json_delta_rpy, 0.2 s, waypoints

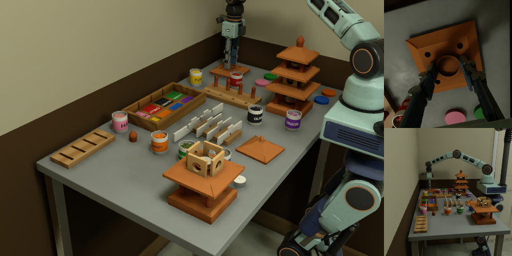R 642 -247 49, -1 1 -100, 3 -100 -1, 46. Base. Camera -194 1317 748, 47 -72 -51, -83 -56 4

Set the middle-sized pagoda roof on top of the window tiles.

{"arm": {"position": {"x": -0.8, "y": 2.5, "z": 43.6}, "rotation": {"roll": -0.1, "pitch": -0.2, "yaw": 0.0}, "grip": 0.26}}
